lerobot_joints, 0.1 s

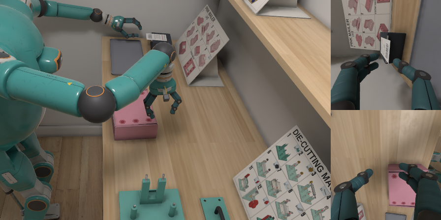R joints 92 59 -66 90 89 -91 -130, 540 -201 1000, 10 0 -99, -99 -3 -10, 58, tips 0 -38 145, 12 37 146, -12 37 147. L joints 7 70 -1 78 132 -17 -64, 555 599 922, 95 -9 -30, -30 3 -95, 32, tips 0 25 146, 12 -24 146, -12 -24 146. Torso joints 470. Base. Camera 292 -1074 1723, 22 75 -62, 97 -18 13
{"right_j1.pos": 91.9, "right_j2.pos": 58.9, "right_j3.pos": -65.8, "right_j4.pos": 90.5, "right_j5.pos": 89.3, "right_j6.pos": -91.0, "right_j7.pos": -130.0, "right_grip.pos": 46, "right_thumb_x.pos": 0.0, "right_thumb_y.pos": -38.0, "right_thumb_z.pos": 145.4, "right_index_x.pos": 11.5, "right_index_y.pos": 36.8, "right_index_z.pos": 146.4, "right_middle_x.pos": -11.5, "right_middle_y.pos": 37.0, "right_middle_z.pos": 146.6, "left_j1.pos": 6.9, "left_j2.pos": 70.4, "left_j3.pos": -0.9, "left_j4.pos": 77.6, "left_j5.pos": 132.4, "left_j6.pos": -16.5, "left_j7.pos": -64.4, "left_grip.pos": 25, "left_thumb_x.pos": 0.0, "left_thumb_y.pos": 25.0, "left_thumb_z.pos": 145.6, "left_index_x.pos": 11.5, "left_index_y.pos": -24.0, "left_index_z.pos": 146.1, "left_middle_x.pos": -11.5, "left_middle_y.pos": -24.0, "left_middle_z.pos": 146.2, "t1.pos": 469.9, "forward.pos": 0.0, "left.pos": 0.0, "turn_left.pos": 0.0}

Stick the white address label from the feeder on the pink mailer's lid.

{"right_j1.pos": 91.9, "right_j2.pos": 59.0, "right_j3.pos": -65.8, "right_j4.pos": 90.6, "right_j5.pos": 89.3, "right_j6.pos": -91.0, "right_j7.pos": -130.0, "right_grip.pos": 46, "right_thumb_x.pos": 0.0, "right_thumb_y.pos": -38.7, "right_thumb_z.pos": 145.4, "right_index_x.pos": 11.5, "right_index_y.pos": 37.6, "right_index_z.pos": 146.4, "right_middle_x.pos": -11.5, "right_middle_y.pos": 37.5, "right_middle_z.pos": 146.6, "left_j1.pos": 14.0, "left_j2.pos": 62.3, "left_j3.pos": -0.3, "left_j4.pos": 70.2, "left_j5.pos": 129.8, "left_j6.pos": -19.8, "left_j7.pos": -70.7, "left_grip.pos": 26, "left_thumb_x.pos": 0.0, "left_thumb_y.pos": 25.7, "left_thumb_z.pos": 144.9, "left_index_x.pos": 11.5, "left_index_y.pos": -24.6, "left_index_z.pos": 146.2, "left_middle_x.pos": -11.5, "left_middle_y.pos": -24.6, "left_middle_z.pos": 146.2, "t1.pos": 470.0, "forward.pos": 0.0, "left.pos": 0.0, "turn_left.pos": 0.0}
